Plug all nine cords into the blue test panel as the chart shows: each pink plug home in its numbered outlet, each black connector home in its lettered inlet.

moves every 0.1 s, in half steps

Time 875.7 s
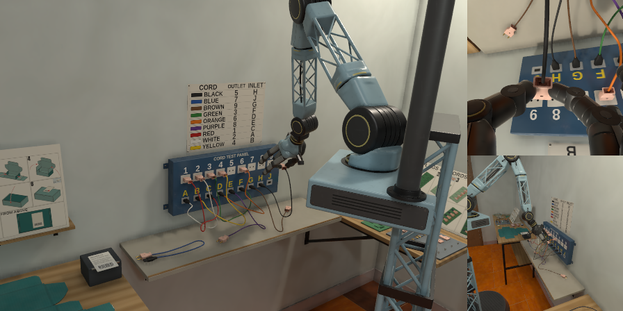C517 R561646694482582555406501467014t500477675i530595676m500514677r470594676e563479623

R419488448500472500500
R417494447500472500500t500519493i500499500m500472486
R417498447499474502500t500517494m500475488
R415500451499476502500t500513495i500499501m500479491r500499500
R414510466500480500500t500511496i500499501m500483493
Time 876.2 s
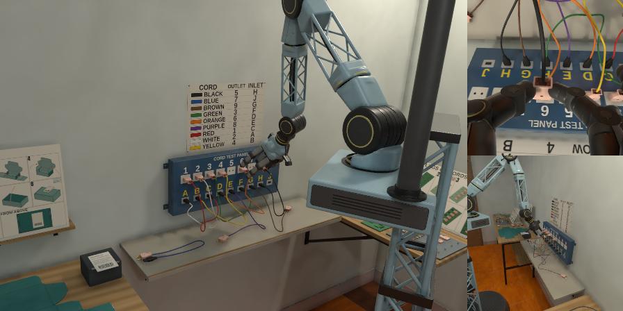C517 R539645681469582549416501446014t500476675i530594676m500514678r470593676e556476616

R409520486500484500500t500509497m500486494
R415530513497488501500i500499500r500501500
R427534533497492501500i500501500e476536523
R445534542t500511496i500501499m500484493e480538528
R456532542t500513495m500481491e483538527
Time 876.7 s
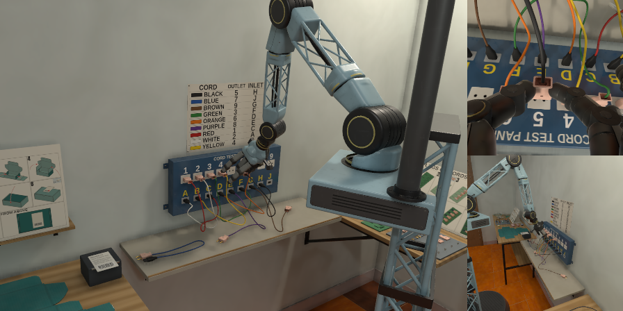C517 R519653687466582546421501439015t500476675i530594677m500514678r470594676e547485619

R471524536t500515494m500477489e489532524
R482518529t500517493i500501500m500474487e492524518
R491510516t500520492m500471485e496514511
Rt500514495i500499501m500479490r500499500e498504504
Rt500509497i500497501m500486494r500498501
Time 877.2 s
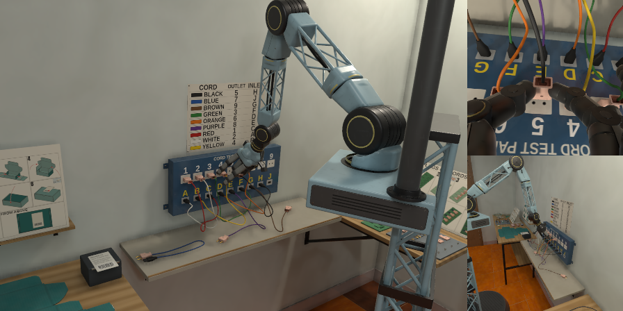C517 R515657692466582546421501439014t500476675i530594677m500514677r470594677e545490623

Ri500498500r500499500
R500500500i500500499
Ri500502499r500501500
R499500502
R497500505
R493500512
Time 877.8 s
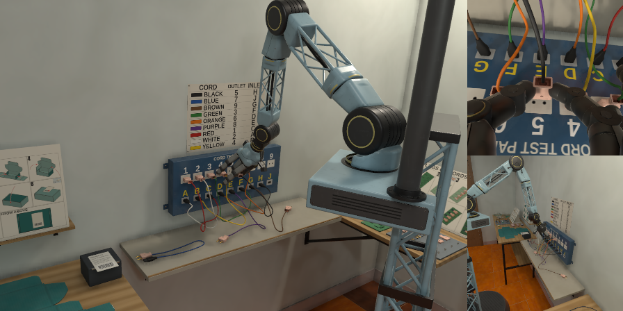C517 R515657693466582546421501439015t500476675i530594676m500514678r470594677e545490623

R493500517501500498500
R493500517
R494500511
R495498509
R493498508
